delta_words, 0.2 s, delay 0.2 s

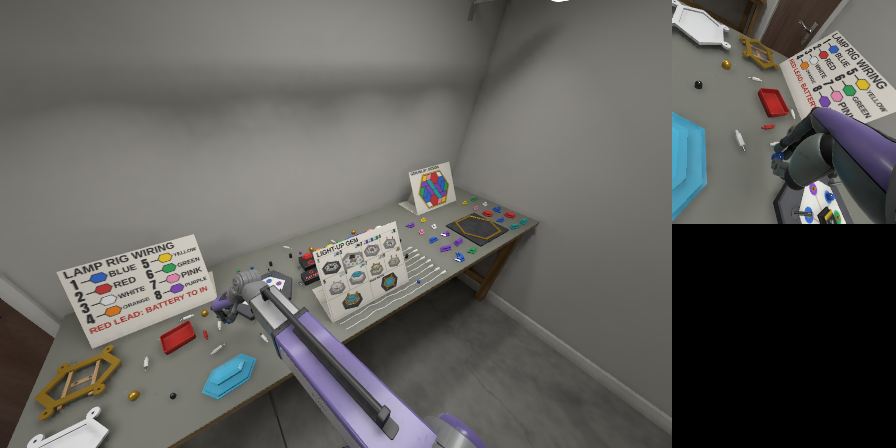R -379 730 457, -1 100 -1, -98 0 18, 6, tips 16 36 121, 23 58 122, 6 56 122, -8 28 65, -17 31 57. Base. Camera 1703, 0 57 82, 100 0 0

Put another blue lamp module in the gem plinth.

R right 29 down 5 away 99 cw 2 close 6t501509496i499496499m500496498r500500499l501500501
